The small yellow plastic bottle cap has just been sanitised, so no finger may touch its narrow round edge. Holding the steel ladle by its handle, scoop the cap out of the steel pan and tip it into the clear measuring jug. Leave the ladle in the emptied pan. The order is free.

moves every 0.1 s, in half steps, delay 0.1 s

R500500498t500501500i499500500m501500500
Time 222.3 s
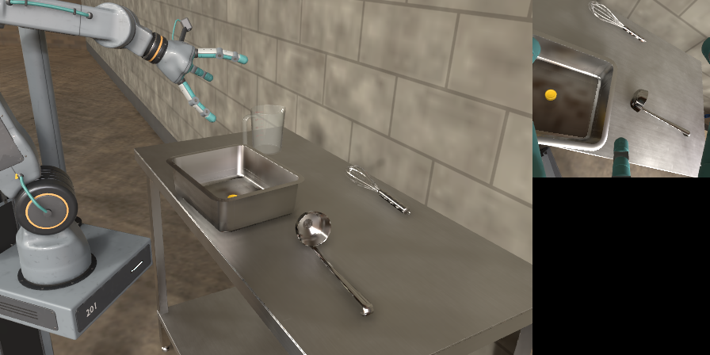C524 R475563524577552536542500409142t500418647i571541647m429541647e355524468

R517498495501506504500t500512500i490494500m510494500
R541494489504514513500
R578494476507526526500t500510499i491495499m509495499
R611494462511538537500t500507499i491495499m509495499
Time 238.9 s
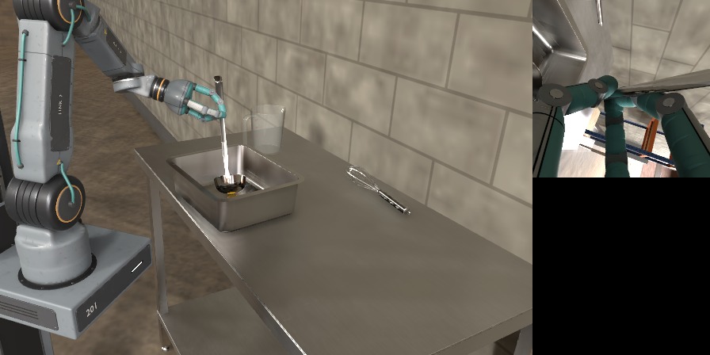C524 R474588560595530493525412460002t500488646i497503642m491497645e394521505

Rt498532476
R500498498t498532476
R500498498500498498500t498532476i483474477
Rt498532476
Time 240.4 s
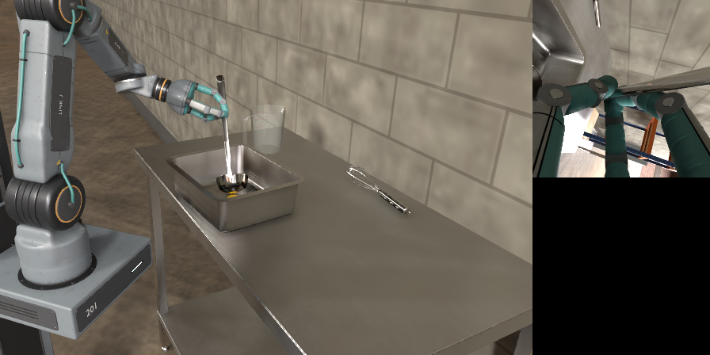C524 R474588560596529494524411460001t500487646i498502643m491497645e394521505

Rt498533474i487473480
R503500494494490501500t498533474
R505502493486478501500t498533474
R508502489479468502500t498533475i488473481
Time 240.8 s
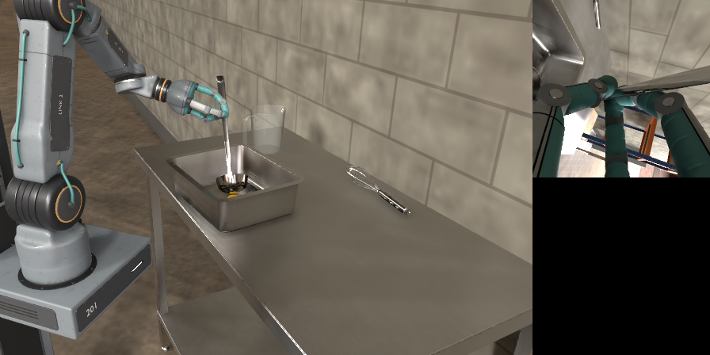C524 R475588560596529498526410464001t500487646i498502643m491497645e394520504

R508502489475462503500t498533474
R503508493473462503500t498533474
R498518498473464501500t498533474
R496526501473466501500t498533474
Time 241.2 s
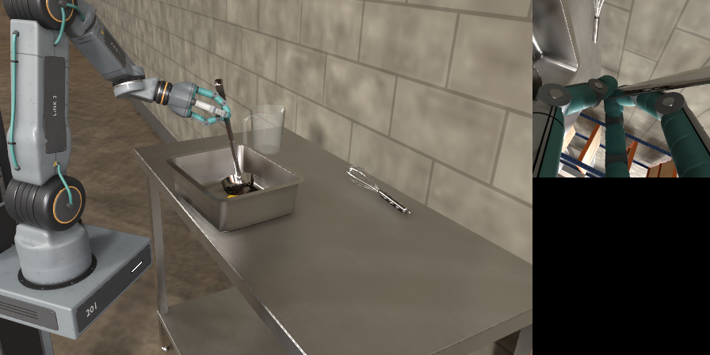C524 R475590560594531513533407483001t500487646i498502643m491497645e393519497

R493530505472466499500t498533474
R488544510472468499500t498533474i489473482
R480560519470470496500t498533474
R474566530474480495500t498533474
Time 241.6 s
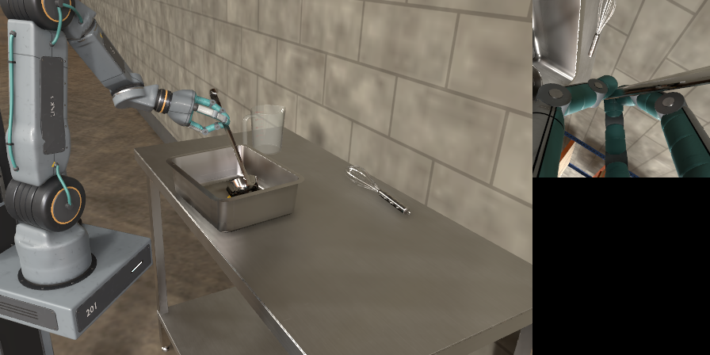C524 R474597562591533525533406505001t500487646i498502643m491497645e393519497

R471558537481488494500t498533474
R467538547t498533474
R464520550494498497500t498533474
R461506556496500497500t498533474i489473483m537485465
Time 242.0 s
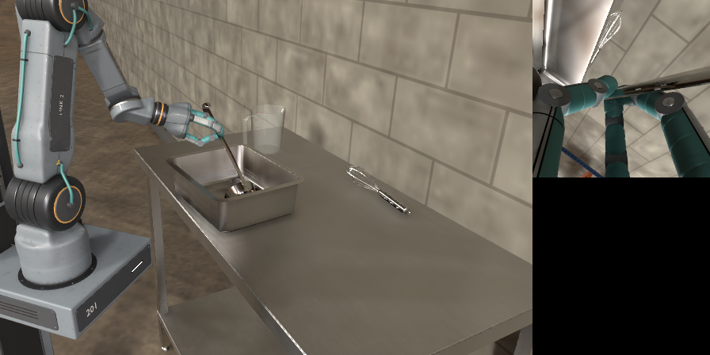C524 R468605569590533527530406514001t500487646i498502643m491496645e396521507

R458502559496500497500t498534474
R458504563494500497500t498534474
R455506567493500495500t498534474
R452508570491500494500t497534474
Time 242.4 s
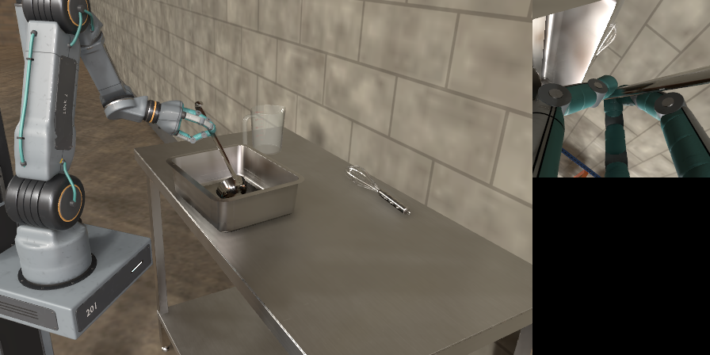C524 R461606580591532526529406516001t500487646i498502643m491496645e394524515

R450510570491500494500t497534474i490474483
R453508567493498495500t497534474
R464506552t497534473
R478502531496498497500t497534473
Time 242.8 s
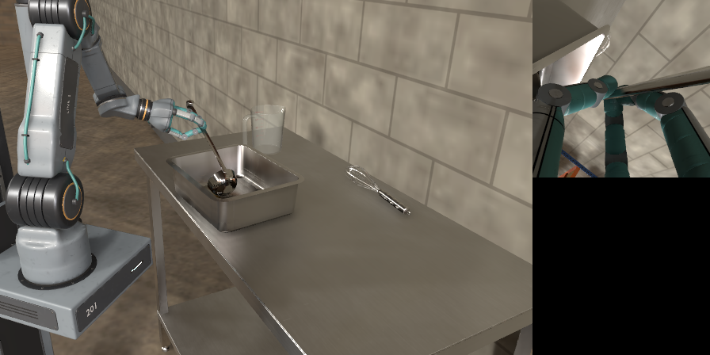C524 R454607591592531525526406521001t500487646i498502643m491496645e391527525

Rt497534473
Rt497534474
Rt497534474i491474484
Rt497534473m536485464
Rt497534473
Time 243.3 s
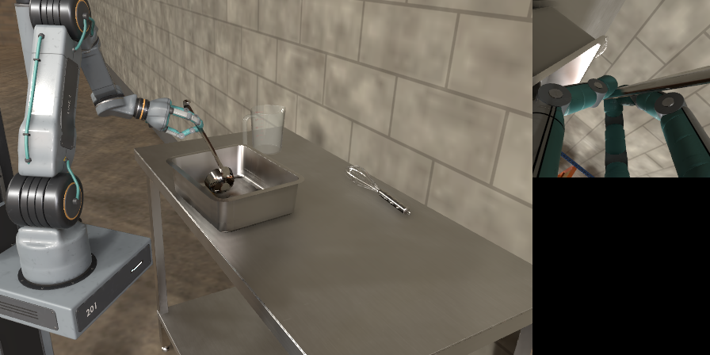C524 R453608593592530525525406521001t500487646i498502643m491496645e391528526

Rt497534473
Rt497534473
R510494502494498509500t497534473
R523490508484494521500t497534473i491474485
R529490518478490532500t497534473
R530496526475488536500t497534473
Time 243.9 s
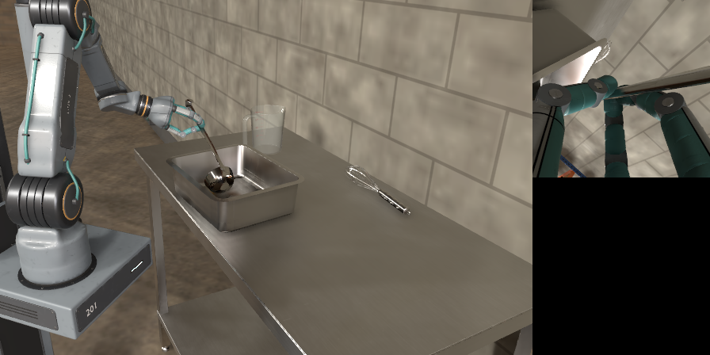C524 R455607594588540525533410528001t500487646i498502643m491496645e392526523

R518502532482490531500t497534473
R508504534488494520500t497534473i492474485m536484464
R496502530494498511500t497534473
R489502526t497534473
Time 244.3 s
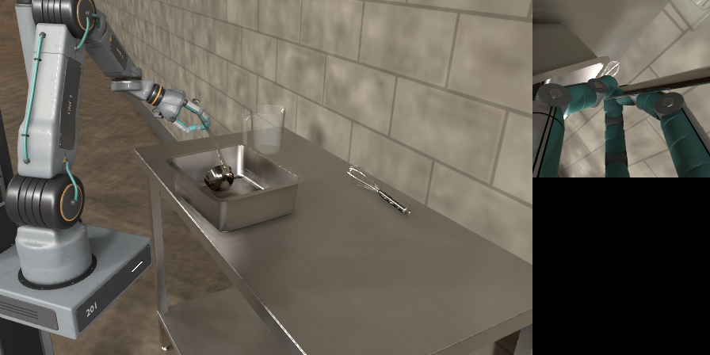C524 R457608600580554524544418537001t500487646i498502643m491496645e394527523

R486498522t497534473
R486494520t497534472i492475485
R489486516t497534472
R492478513t497534473i492475486
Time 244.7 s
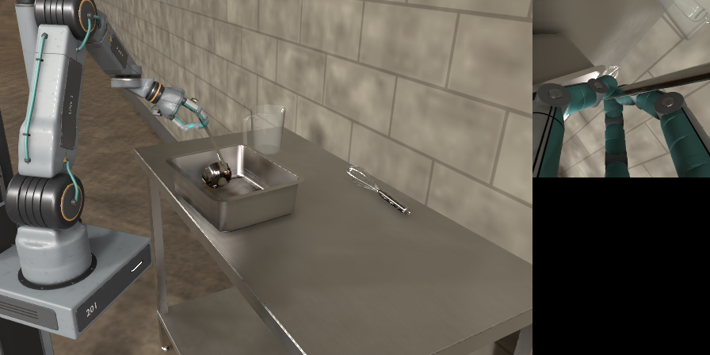C524 R455608603580555524545419538000t500487646i499502643m491496645e394528525

R492476511t497534473
R492474511t497534473
R489478514t497534473
R487482518t497534473m536483464
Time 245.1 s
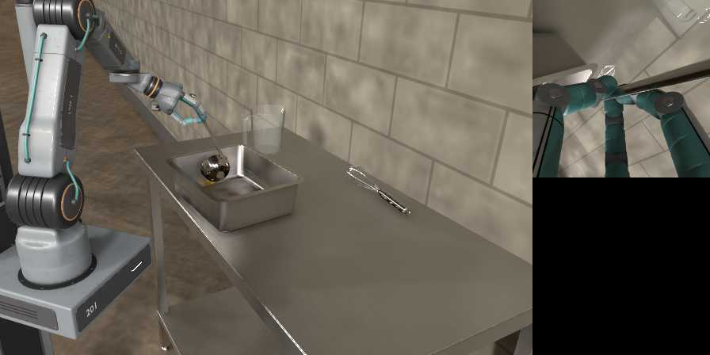C524 R453604606580555524545419538000t500487646i499502643m491496645e393527525

R484486521t497534473i492476486
R483488523t497534473
R486488520t497534473
R489488514t497534473
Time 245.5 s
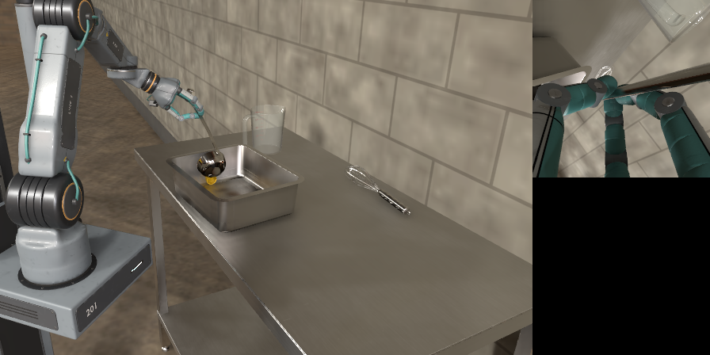C524 R451603610580555524545419537001t500487646i499502643m491496645e392528527

R498478502504500501500t497534473
R506466487507500503500t497534473
R519448455517498507500t497534473m535483464
R529436420526494511500t497534473
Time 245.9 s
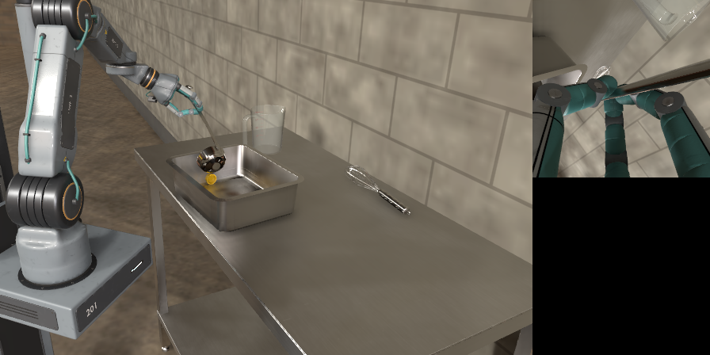C524 R451598609579555526546418535001t500487646i499502643m491496645e392526523

R529426385541494512500t497534473i492476487
R524420362549496509500t497534473m535483464
R511426362551502508500t497534473
R501438376547504509500t497534473
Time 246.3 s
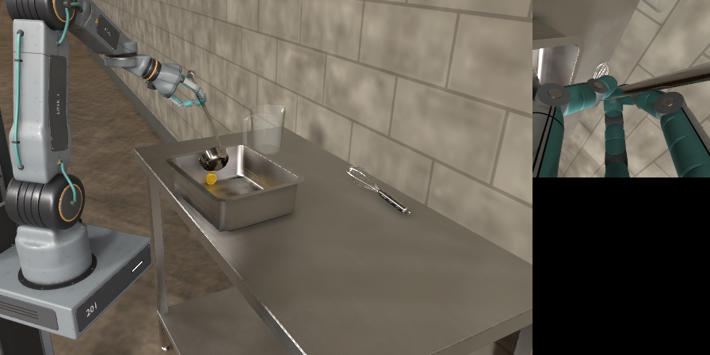C524 R455586589575551542550415514001t500487646i499502643m491496645e390519495

R496460412533504506500t497534473
R495478450t497534473
Rt497534473m535482464
Rt497534473
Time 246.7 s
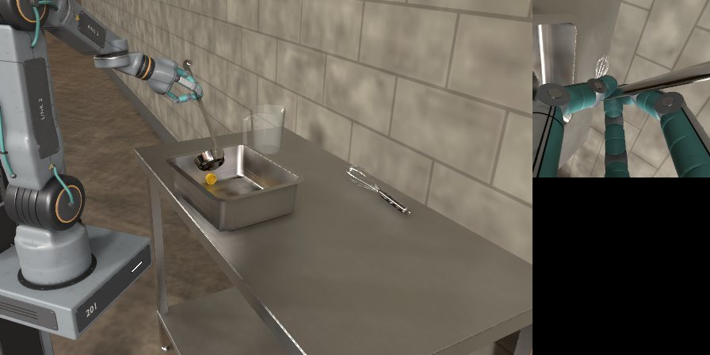C524 R455581579575547548552415501001t500487646i499502643m491496645e386518482

Rt497534473
Rt497534473i493477487
R504502503498498500500t497534473
R507516518490488498500t497534473
R512528535484478497500t497534473
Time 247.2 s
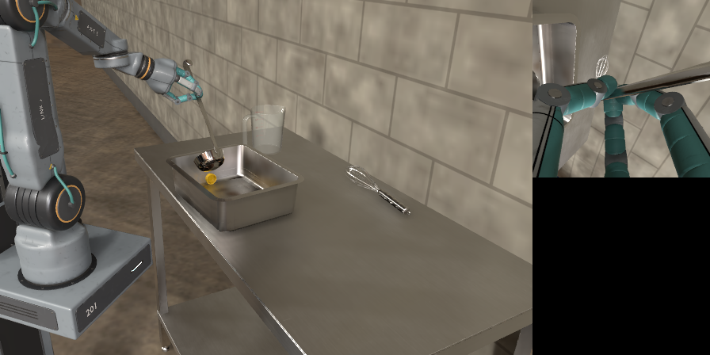C524 R455581579574547548552415502001t500487646i498502643m491496645e386518481

R514538545478472496500t497534473
R511546551475470493500t497534473
R498558553471476491500t497534473
R488572555468484488500t497534473
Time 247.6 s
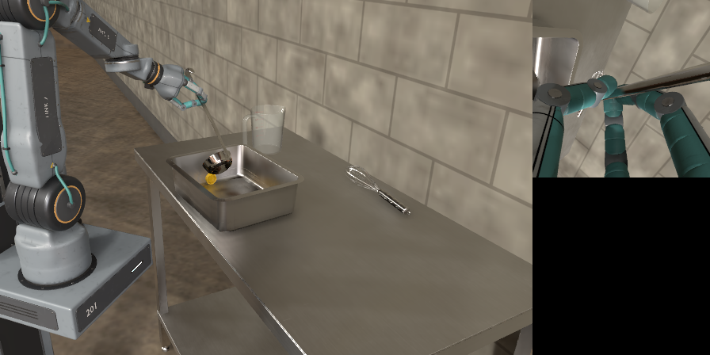C524 R456589588568552552548415522001t500487646i498502643m491496645e390518491

R479582557466488486500t497534473
R476584554466492484500t497534473i493477488
R472578550472494485500t497534473
R470570543480496486500t497534473m534481464
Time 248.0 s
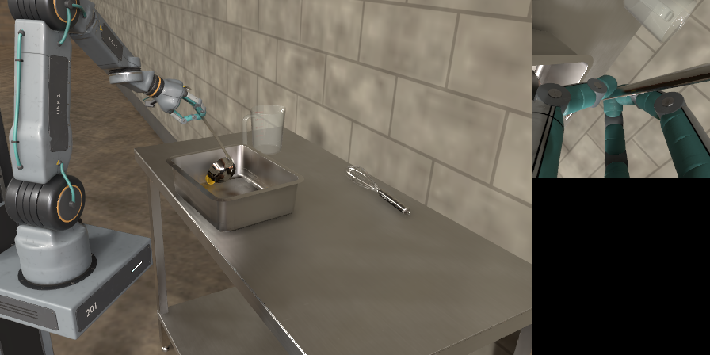C524 R453603597570555546539417540001t500487646i498502643m491496645e393521507

R471550537488498490500t497534473
R473532534493500493500t497534473
R476514528t497535473
R481504523t497534473
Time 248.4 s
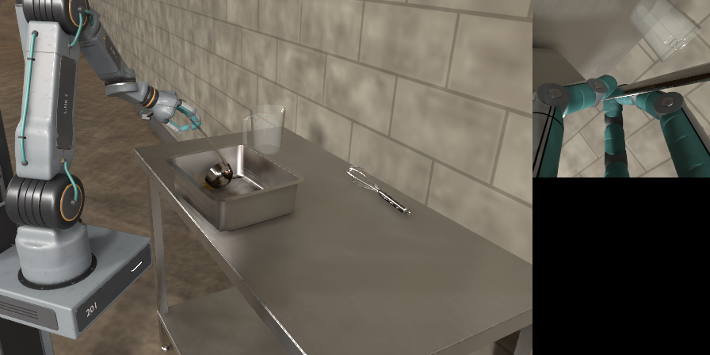C524 R448610603572554544535418545001t500487646i498501643m491496645e393524517

R487498516t497534473
R492490509t497535473
R495480505t497535473i493478488
R498474502t497535473
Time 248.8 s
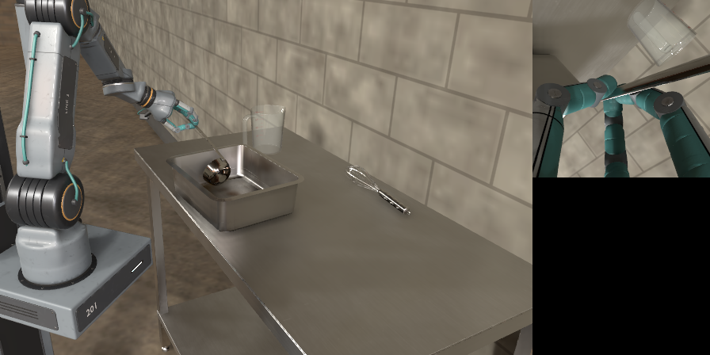C524 R447609606572554543534418545001t500487646i499501643m491496645e392525518

R498470500t497535473
R500474500t497535473
R498490500t497535473
R498508502t497535473
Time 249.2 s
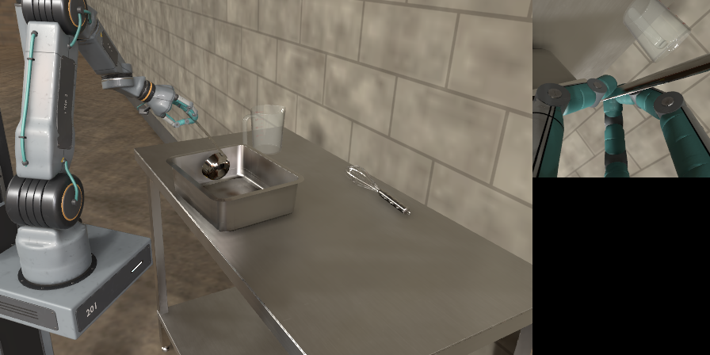C524 R447605606572554543534418545001t500487646i499501643m491496645e392524517

R495522503t497535473
R495524503t497535473
R498516502502500502500t498535473
R503500496505500505500t498535473
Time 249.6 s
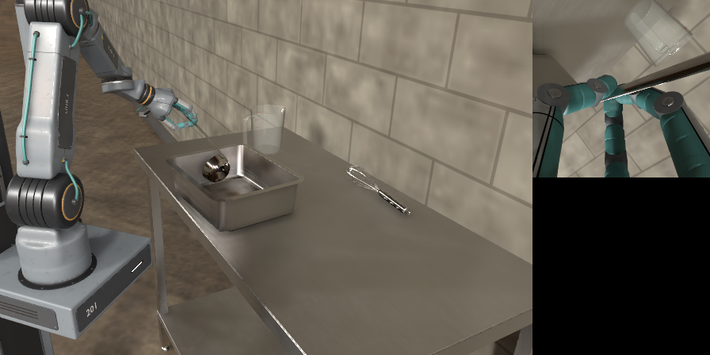C524 R446609607572554543534418545000t500487646i499501643m491496645e392525519

R513474486512500510500t498535473
R527446466519500516500t498535473
R544414437531504518500t498535473
R557398415539510518500t498535473
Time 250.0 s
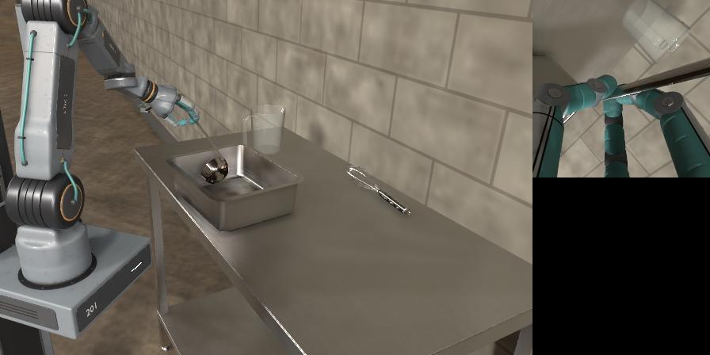C524 R449603603568555548541416537001t500487646i499501643m491496645e393522510

R555400413538514513500t498535473
R548412419535518509500t498535473
R541424430529520505500t498535473
R536434439526518505500t498535473
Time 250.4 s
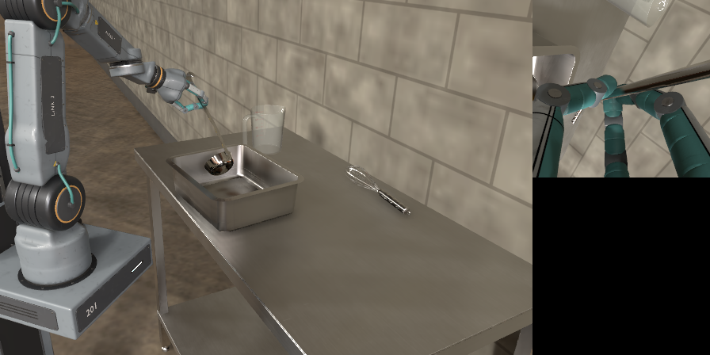C524 R458588590569549553549414515001t500487646i499501643m491496645e390518492

R526454458518512501500t498535472
Rt498535472
Rt498535473
R501498496500502500500t498535473
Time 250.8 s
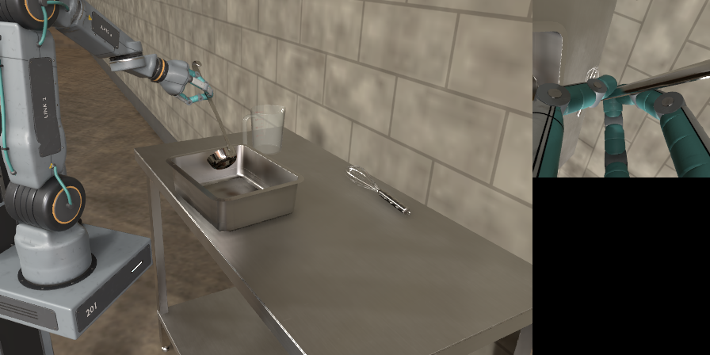C524 R461582585572545553550414506001t500487646i499501643m491496645e389518487

Rt498535473
Rt498535473
Rt498535473
Rt498535473
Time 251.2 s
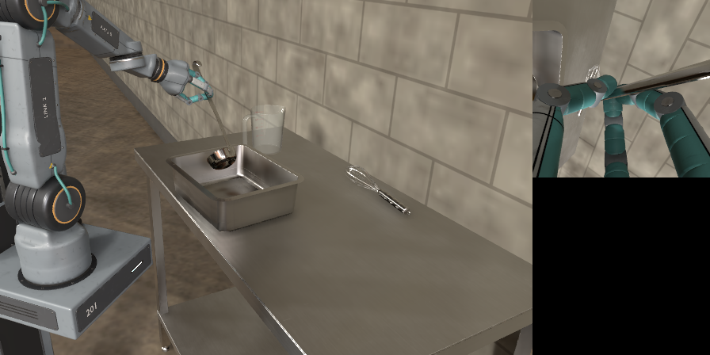C524 R461582585572545553550414506001t500487646i499501643m491496645e389518487

R500486500t498535473
R498470500t498535473
R497446506498498498500t498535473
R498422510497496495500t498535473m534481465
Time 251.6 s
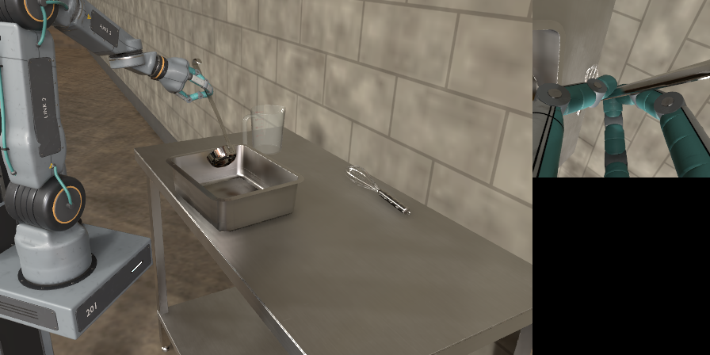C524 R461578585572545553550414506001t500487646i499501643m491496645e388518486

R503408527497494493500t498535473
R511402549498492491500t498535473
R523414575498490491500t498535473
R535430598498488491500t498535473
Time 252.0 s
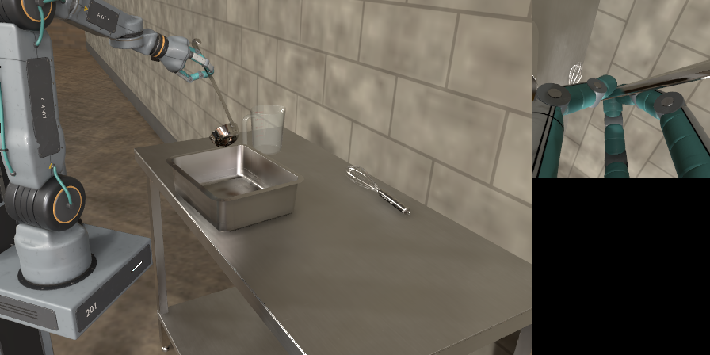C524 R462564593571543555547412509001t500487646i499501643m491496645e389518487

R544448614499488492500t498535473
R548462623501488492500t498535473
R550476625501486492500t498535473
R550486627500486490500t498535473
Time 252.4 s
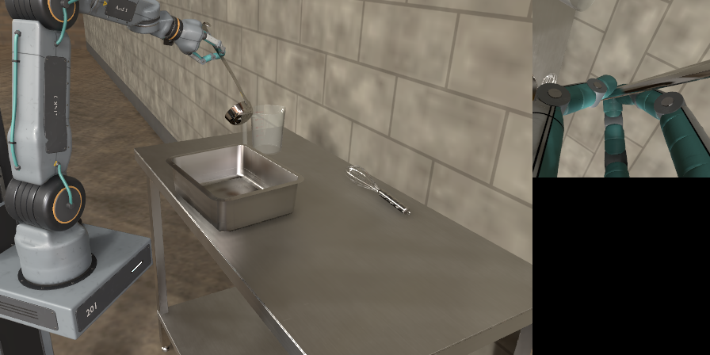C524 R469557613569541559543410513001t500487646i499501643m491496645e395520503

R547496629498486487500t498535473
R545504630498488487500t498535473
R543508630499488486500t498535473
R541512632497488485500t498535473
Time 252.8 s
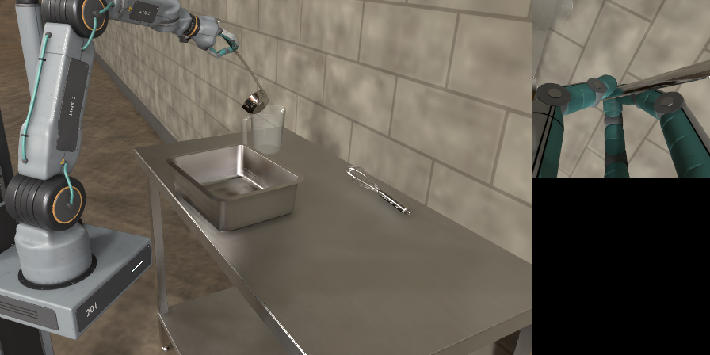C524 R477557634567538564536408516001t500487646i499501643m491496645e404528522

R539514631497490483500t498535473i494478488
R539518631495490483500t498535473
R533518616497490485500t498535473
R525514594496492487500t498535473
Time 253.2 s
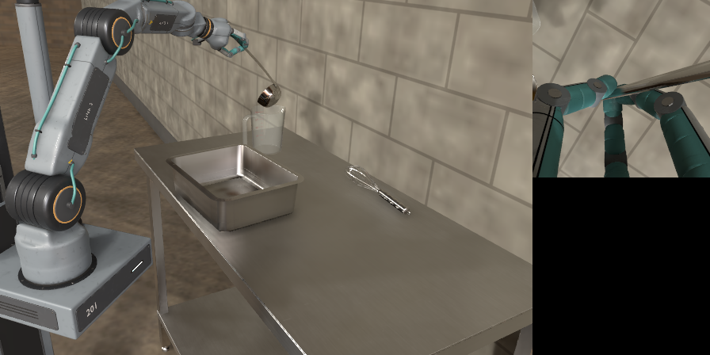C524 R483560656566534566528406521001t500487646i498501643m491496645e411541541

R515508560t498535473
R509504530499496494500t498535473
R504500509501498496500t498535473
R502498500t498535473
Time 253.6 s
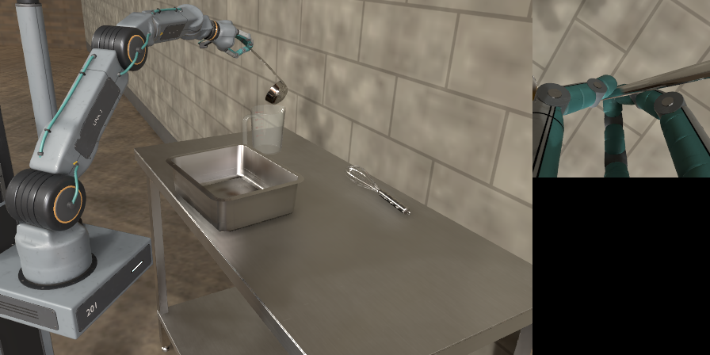C524 R485561664566532568524405522001t500487646i498501643m491496645e414548548

Rt498535473
Rt498535473
R498500500498500498500t498535473
R491508504496500491500t498535473
R481522513491500484500t498535473
